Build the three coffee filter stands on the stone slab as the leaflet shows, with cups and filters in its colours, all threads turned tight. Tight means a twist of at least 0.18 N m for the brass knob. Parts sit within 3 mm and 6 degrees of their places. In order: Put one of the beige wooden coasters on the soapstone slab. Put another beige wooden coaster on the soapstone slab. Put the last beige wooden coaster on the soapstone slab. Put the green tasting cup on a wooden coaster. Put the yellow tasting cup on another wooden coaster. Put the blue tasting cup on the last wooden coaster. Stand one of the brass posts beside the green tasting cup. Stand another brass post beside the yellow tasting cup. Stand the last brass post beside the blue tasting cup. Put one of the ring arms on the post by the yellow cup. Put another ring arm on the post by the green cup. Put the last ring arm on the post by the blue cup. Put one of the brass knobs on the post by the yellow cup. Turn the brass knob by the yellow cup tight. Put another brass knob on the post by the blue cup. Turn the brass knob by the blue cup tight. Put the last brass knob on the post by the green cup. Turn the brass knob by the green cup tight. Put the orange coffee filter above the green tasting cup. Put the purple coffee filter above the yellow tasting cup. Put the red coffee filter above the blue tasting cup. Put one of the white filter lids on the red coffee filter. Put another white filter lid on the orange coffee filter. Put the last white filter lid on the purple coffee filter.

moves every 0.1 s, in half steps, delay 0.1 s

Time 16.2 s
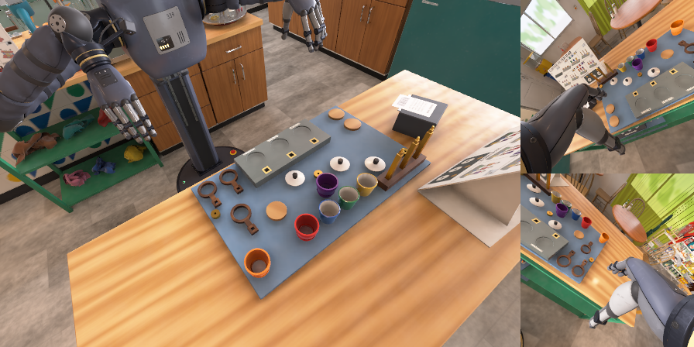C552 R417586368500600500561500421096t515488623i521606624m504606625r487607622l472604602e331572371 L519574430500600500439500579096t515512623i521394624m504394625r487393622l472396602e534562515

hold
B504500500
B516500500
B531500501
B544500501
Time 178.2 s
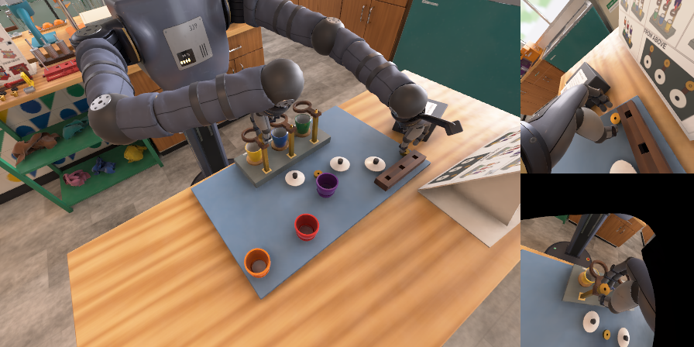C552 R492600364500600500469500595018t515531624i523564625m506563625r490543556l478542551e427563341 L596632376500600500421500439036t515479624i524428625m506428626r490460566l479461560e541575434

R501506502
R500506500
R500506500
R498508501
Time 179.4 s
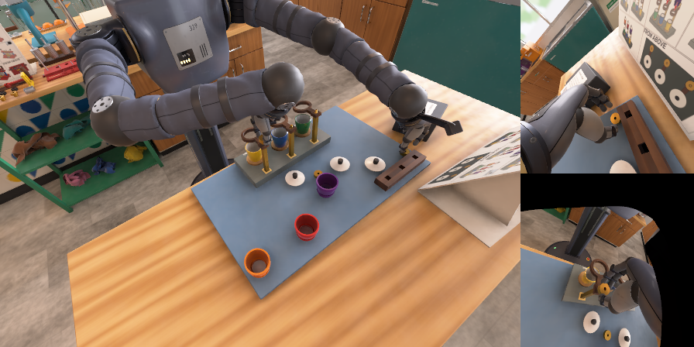C552 R492602364500600500469500595018t515531624i524564625m506563625r490543556l478542551e427564341 L596632376500600500421500439036t515479624i524428625m506428626r490460566l479461560e541575434

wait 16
Rt503512497
hold
hold
hold
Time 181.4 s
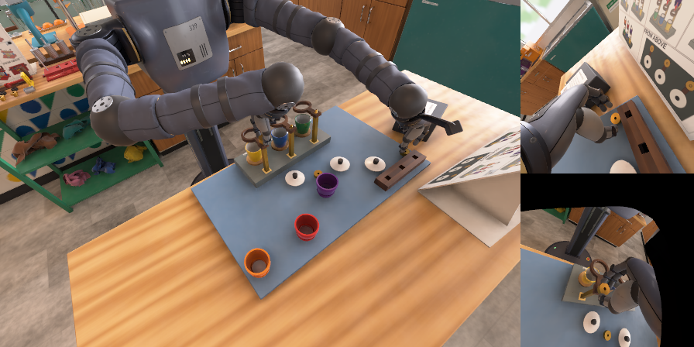C552 R492602364500600500469500595018t516531624i524564625m506563625r490543556l478542551e427564341 L596632377500600500421500439036t515479624i524428625m506428626r490460566l479461560e541575434

hold
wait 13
Rt501512497i498492497
hold
hold
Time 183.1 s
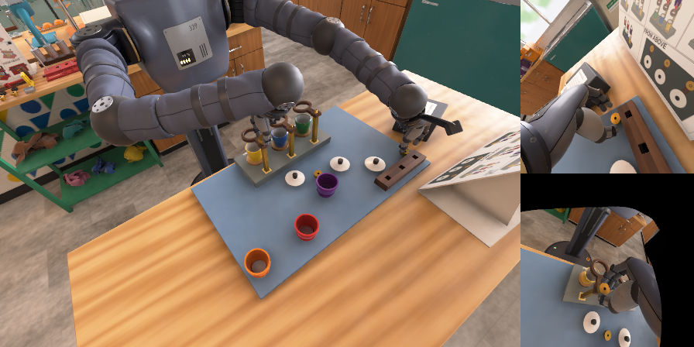C552 R492602364500600500469500595018t516531624i524564625m506563625r490543556l478542551e427564341 L596632377500600500421500439036t515479624i524428625m506428626r490460566l479461560e541575434

hold
R499496498
R499492498
R499490498
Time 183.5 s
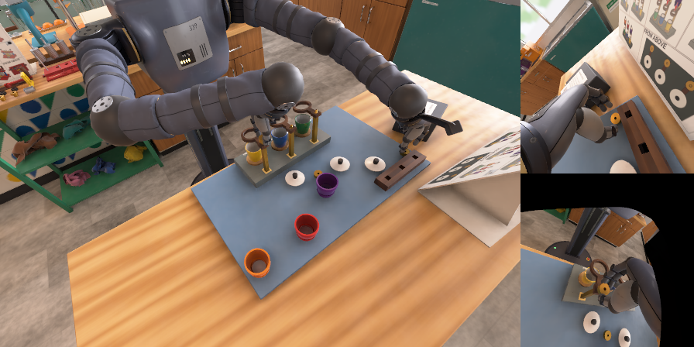C552 R492602364500600500469500595018t516531624i524564625m506563625r490543556l478542551e427564341 L596632377500600500421500439036t515479624i524428625m506428626r490460566l479461560e541575434

R500492500
hold
hold
hold
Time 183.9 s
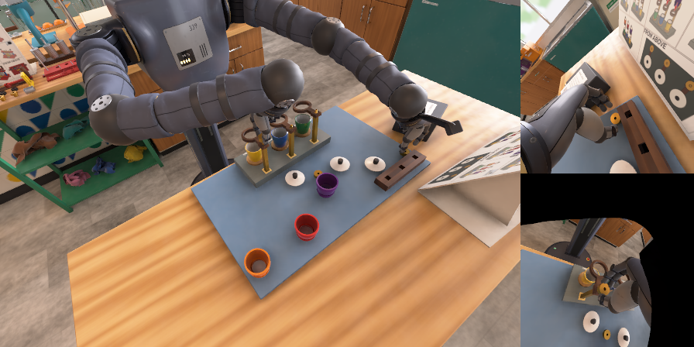C552 R492600364500600500469500595018t516531624i524564625m506563625r490543556l478542551e427563341 L596632377500600500421500439036t515479624i524428625m506428626r490460566l479461560e541575434

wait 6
R500498500498500497500t500512496i499492498
R498498501495500491500
R497500502494500490500
R497504502
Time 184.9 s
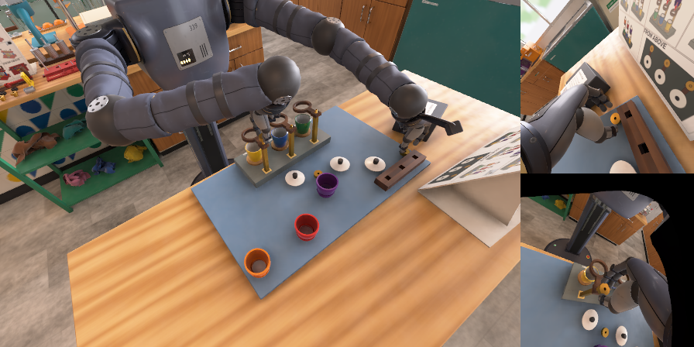C552 R492600364504600497469504595018t515531624i524564625m506563625r490543556l478542551e425563340 L596632377500600500421500439036t515479624i524428625m506428626r490460566l479461560e541575434

R498506501
R502508499
R502508499
R500506500
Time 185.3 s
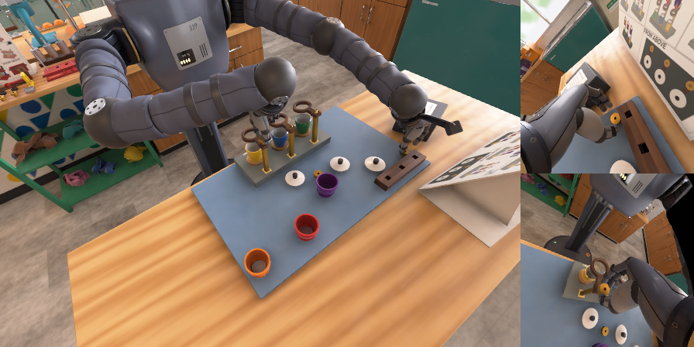C552 R492602364506600497469505595018t515531624i524564625m506563625r490543556l478542551e424564340 L596632376500600500421500439036t515479624i524428625m506428626r490460566l479461560e541575434

R498506501
R498510501
R500510500
R502500499
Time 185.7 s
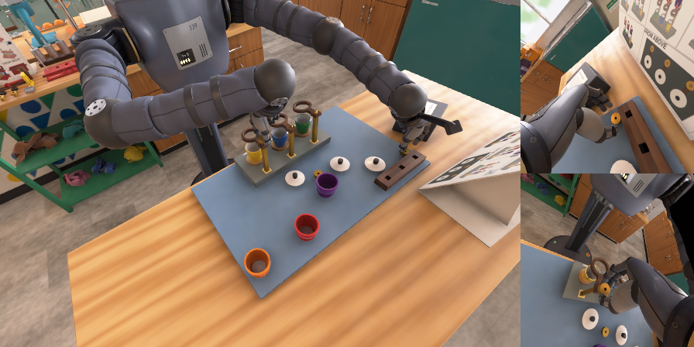C552 R492602364506600497469505595018t514531624i524563625m506563625r490543556l478542551e424565340 L596632377501600500421500439036t515479624i524428625m506428626r490460566l479461560e541575434

hold
hold
Rt503512497i499493498
hold
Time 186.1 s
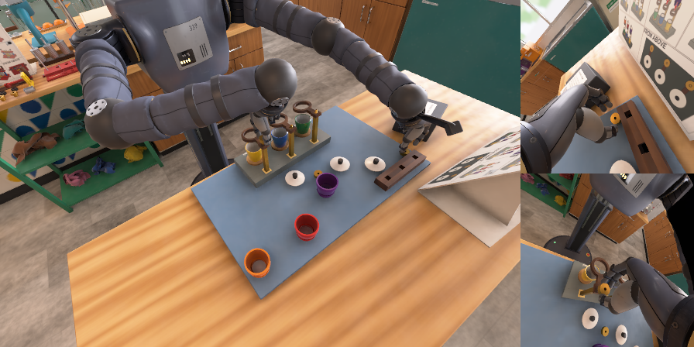C552 R492602364506600497469505595018t514531624i524564625m506563625r490543556l478542551e424565340 L596632377500600500421500439036t515479624i524428625m506428626r490460566l479461560e541575434

hold
hold
hold
hold
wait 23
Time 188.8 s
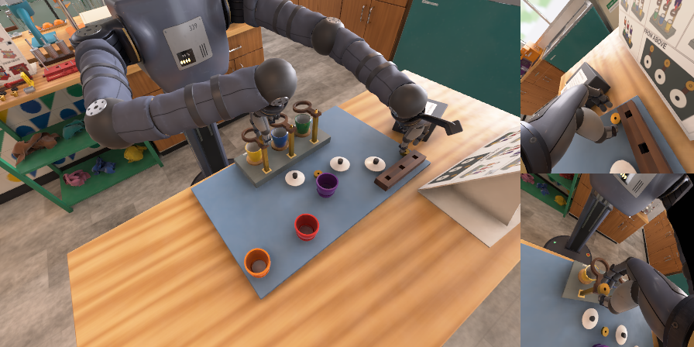C552 R492602364506600497469505595018t515530624i524564625m506563625r490543556l478542551e424565340 L596632377500600500421500439036t515479624i524428625m506428626r490460566l479461560e541575434

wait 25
R499496498
R499492498500502500500
R498490501t501512497
hold
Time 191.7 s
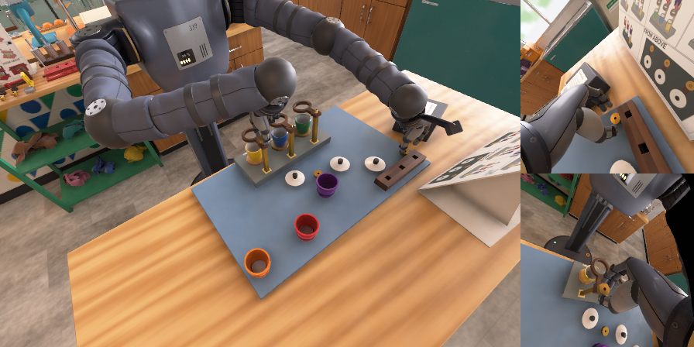C552 R492601364506600497470505595018t516531624i524564625m506563625r490543556l478542551e424564340 L596632376500600500421500439036t515479624i524428625m506428626r490460566l479461560e541575434

R500496500
R500498500
hold
hold
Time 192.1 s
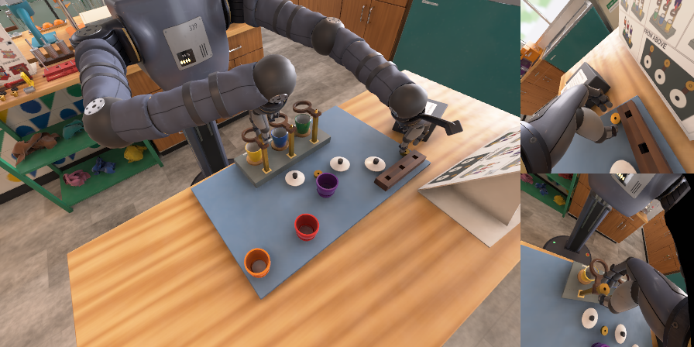C552 R492600364506600497470505595018t515531624i524564625m506563625r490543556l478542551e424564340 L596632376500600500421500439036t515479624i524428625m506428626r490460566l479461560e541575434

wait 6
R500504500
R500506500
R500506500
R500506500
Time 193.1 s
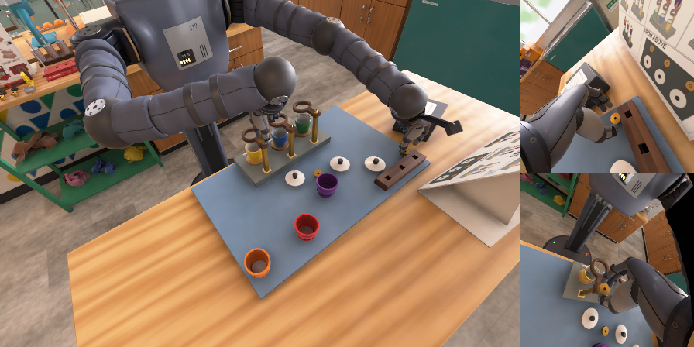C552 R492601364506600497470505595018t515531624i524564625m506563625r490543556l478542551e424564340 L596632377500600500421500439036t515479624i524428625m506428626r490460566l479461560e541575434

R498506501
R498506501
R500508500
R502510499
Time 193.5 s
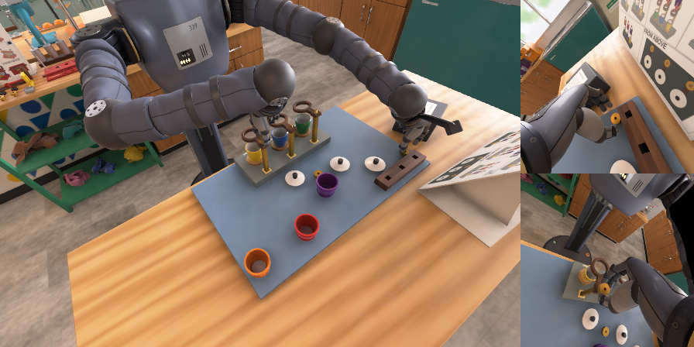C552 R492602364506600497470505595018t515531624i524564625m506563625r490543556l478542551e424565340 L596632377500600500421500439036t515479624i524428625m506428626r490460566l479461560e541575434

R502512499
R500500500
hold
hold
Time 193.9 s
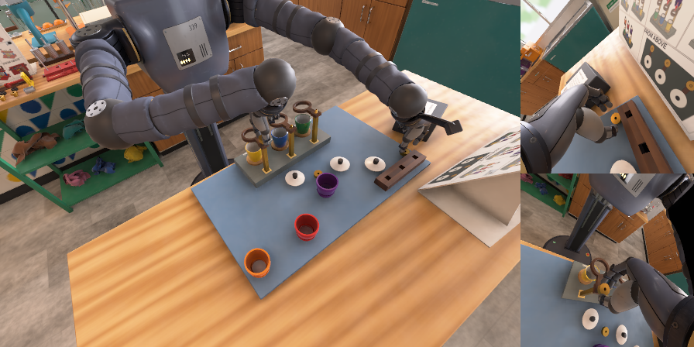C552 R492602364506600497470505595018t515531624i524564625m506563625r490543556l478542551e424565340 L596632377500600500421500439036t515479624i524428625m506428626r490460566l479461560e541575434

hold
hold
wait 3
R499498498
R500494500
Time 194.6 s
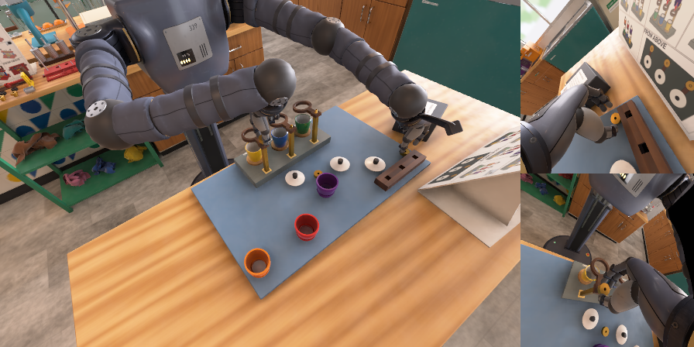C552 R492602364506600497470505595018t515531624i524564625m506563625r490543556l478542551e424565340 L596632377500600500421500439036t515479624i524428625m506428626r490460566l479461560e541575434

R498496501
R496498505
hold
hold
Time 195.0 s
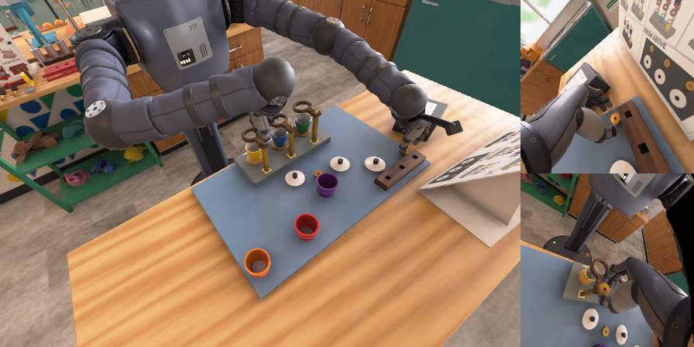C552 R492602364506600497470505595018t515531624i524564625m506563625r490543556l478542551e424565340 L596632376500600500421500439036t515479624i524428625m506428626r490460566l479461560e541575434

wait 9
R500500500
R500504500
R500506500
R500506500
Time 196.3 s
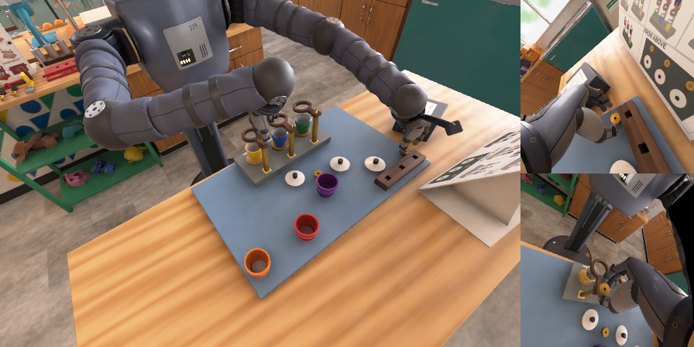C552 R492602364506600497470505595018t515531624i524564625m506563625r490543556l478542551e424565340 L596632377500600500421500439036t515479624i524428625m506428626r490460566l479461560e541575434

R500506500
R498506501
R498506501
R500504500
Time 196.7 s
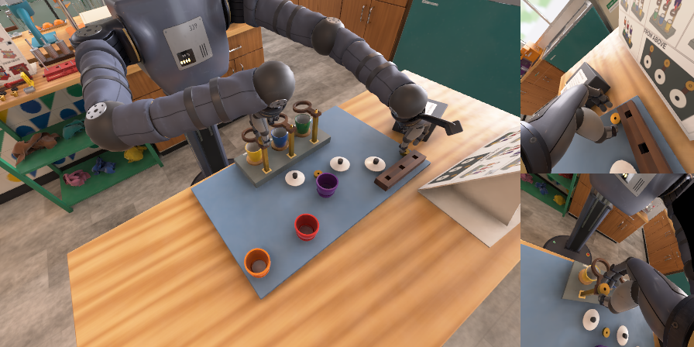C552 R492603364506600497470505595018t515531624i524564625m506563625r490543556l478542551e423566340 L596632376500600500421500439036t515479624i524428625m506428626r490460566l479461560e541575434

R500502500
hold
hold
R499500498504500507500
R499500498507500512500t501510497i499494498m500497499
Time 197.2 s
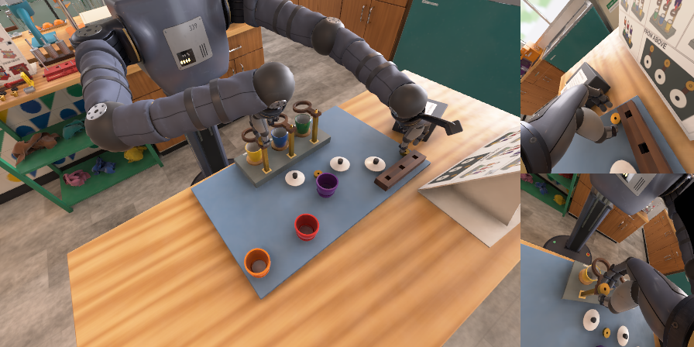C552 R491604364505600497470504595018t515531624i524564625m506563625r490543556l478542551e424566340 L596632377500600500421500439036t515479624i524428625m506428626r490460566l479461560e541575434

R500500500505498509500t500503500i500498500m500499500
R500500500502496503500t500499500i500501500m500501500
R498500501501494502500t500497500i500502500m500502500
R498500501500494500500t500497500i500503500m500504500
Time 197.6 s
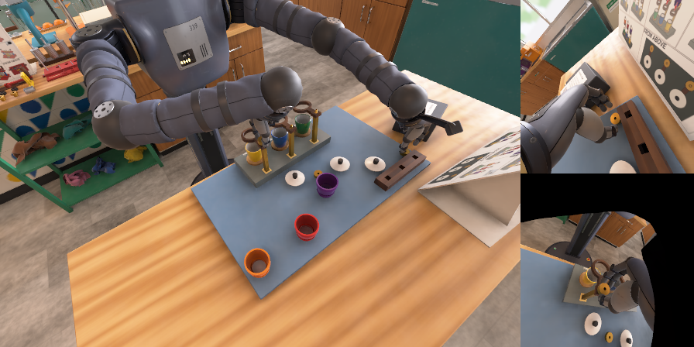C552 R491604364500600500469500595019t515530624i525565625m506563625r490543556l478542551e426566341 L596632377500600500421500439036t515479624i524428625m506428626r490460566l479461560e541575434

Rt500496500i500504500m500505500
Rt500493500i500506500m500508500r500498504l500499504
Rt500505500i499495500m500495500r500497510l501497509
Rt500505500i499489500m500492500l501498508
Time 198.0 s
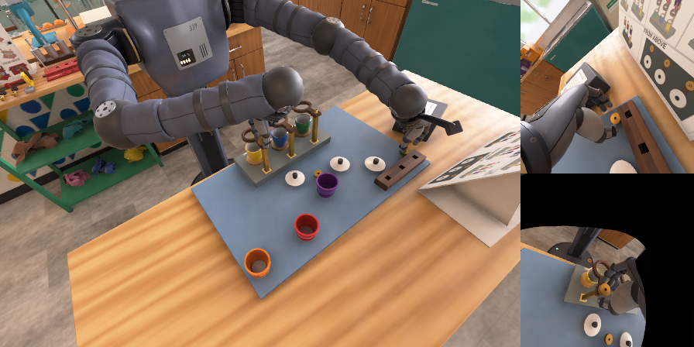C552 R491604364500600500466500594029t515525624i524569625m506569625r490543557l478541551e427566341 L596632376500600500421500439036t515479624i524428625m506428626r490460566l479461560e541575434

Rt500506500i499493500m500494500
Rt501506499i499499499m500499499r500500501
Rt501512497i499499498m500498498r500501498l500501498
Rt502516495i499495498m500495497r500500497l501500497
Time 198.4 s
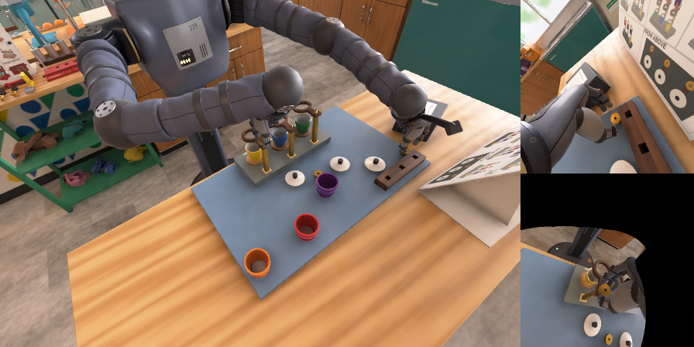C552 R491604364500600500466500594021t515528625i524564626m506564626r490540565l479539559e427566341 L596632377500600500421500439036t515479624i524428625m506428626r490460566l479461560e541575434

Rt501513496r500500497l501500497
Ri499492498m500493498r500500497l501501498
Rr500500497l500500498
Rr500500497l500500498
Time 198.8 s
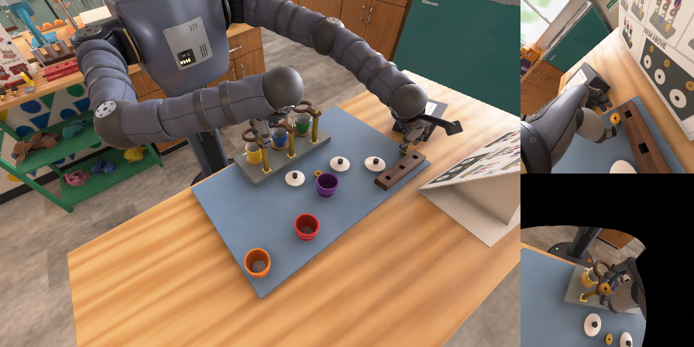C552 R491604364500600500466500594018t515532624i523565625m507564625r490540562l479540556e427566341 L596632376500600500421500439036t515479624i524428625m506428626r490460566l479461560e541575434

Rr500500497l500500498
R500498500500504500500
R500498500500526500500i499493498r500501498l500501498
R498498501500552500500e456502479
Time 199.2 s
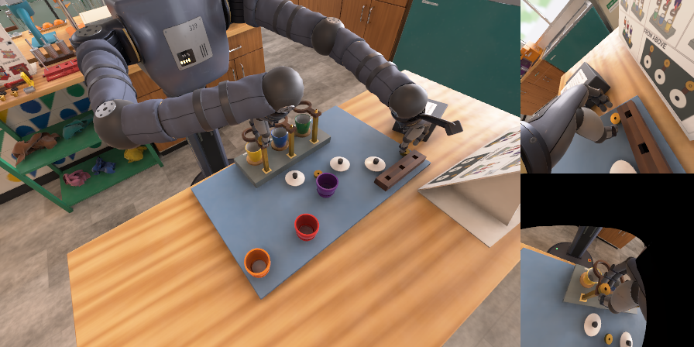C552 R491604364500600500467500595018t515531624i523564625m507564625r490540559l479540554e426566341 L596632376500600500421500439036t515479624i524428625m506428626r490460566l479461560e541575434

R496498500500576500500
R497498499500594500500r499501498l500501499
R497498499500602500500e406502472
R498498501499604498500
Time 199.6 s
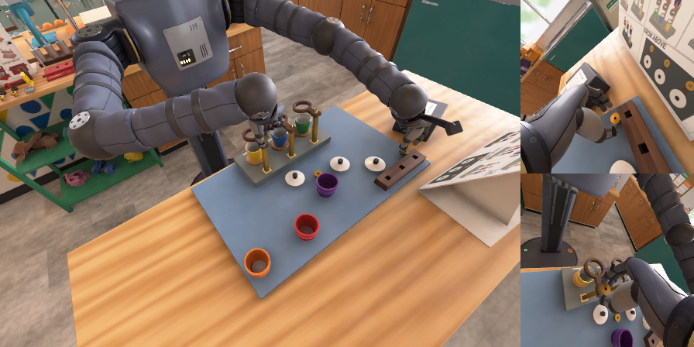C552 R491604364499600500520500598018t514531624i523564625m507564625r490541557l478541552e413568336 L596632376500600500421500439036t515479624i524428625m506428626r490460566l479461560e541575434

R498498501499602498500
R499498503499600498500e432474490
R499498503499594498500
R499498503499588498500
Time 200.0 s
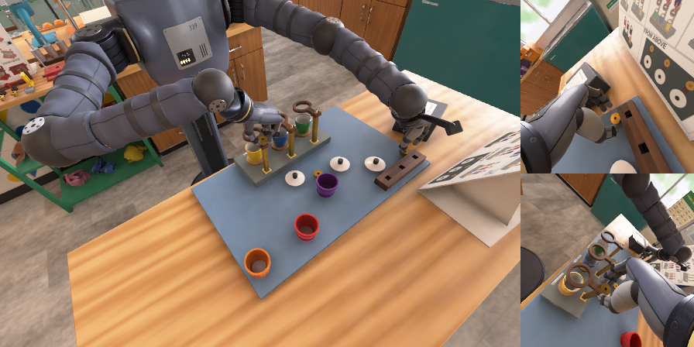C552 R491604364499600500582501557018t514531624i523564625m507564625r490542556l478542551e396565332 L596632377500600500421500439036t515479624i524428625m506428626r490460566l479461560e541575434

R499498503500588500500
R501498502500588500500
R501498502500590500500
R501498502498598501500
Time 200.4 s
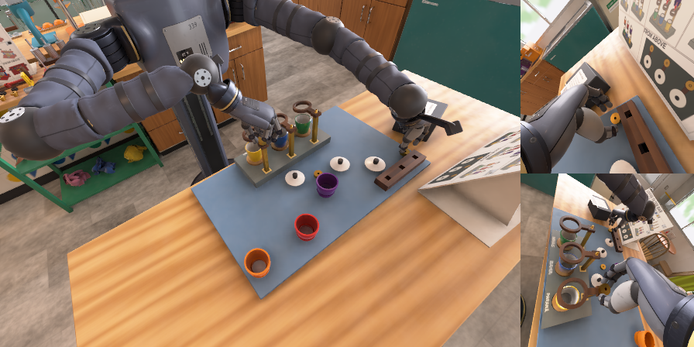C552 R491604365499600501600501494018t514531624i523564625m507564625r490542556l478542551e394560331 L596632376500600500421501439036t515479624i524428625m506428626r490460566l479461560e541575434

R501498502498598501500
R503498501497582499500
R503498501497560499500t501508498i500496499m499496498r500501500
R500498500498530501500t500502500i500499500m500499500r500501500
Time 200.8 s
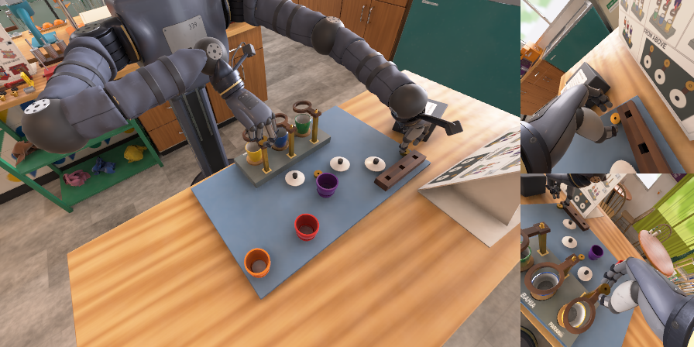C552 R491604365500600501574500433018t514531624i523564625m507564625r490542556l478542551e406558333 L596632377500600500421500439036t515479624i524428625m506428626r490460566l479461560e541575434

R498498501499500503500t500499500i500501500m500501500r500499500
R497498499499468503500t500498500i500503500m501502500r500499500
R499498498500442500500t500497500i500504500m500504500
R499500498500420500500t500495500i500505500m500506500r500500501l500500501e431504488 Le502500499
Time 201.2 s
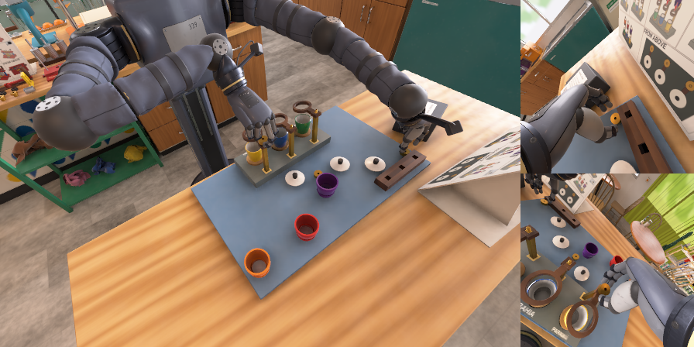C552 R491604365499600500576501435022t514529624i524566625m507566625r490541556l478542551e404559333 L596632377500600500421500439036t515479624i524428625m506428626r490460566l479461560e541575434

R497502499500406500500t501493500i500505500m500506500r500499504
R497500499502406499500i500504500l501497503e444498495 Le502500503
R500498500502410499500m500502500r500499507l500499503
R502498499502414499500l501498506
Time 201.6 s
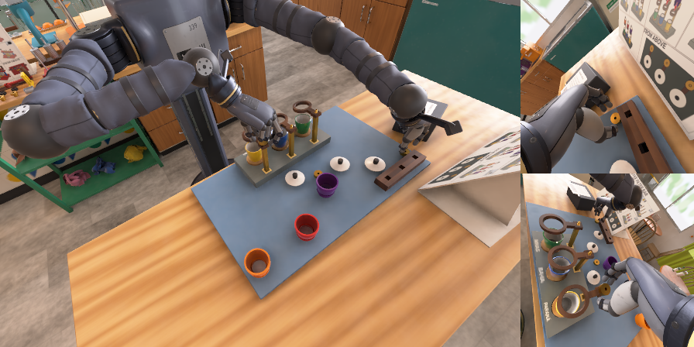C552 R490604365499600500600501496035t515522624i524572625m507572625r490540560l478540554e393559331 L596632376501600500421501439036t515479624i524428625m506428626r490460566l479461560e542575434

R501500497502414499500t500499500
R499502498502414499500r500500502l501499504e522518502
R500500500502412499500
R502500499502410499500r500500501e557516507
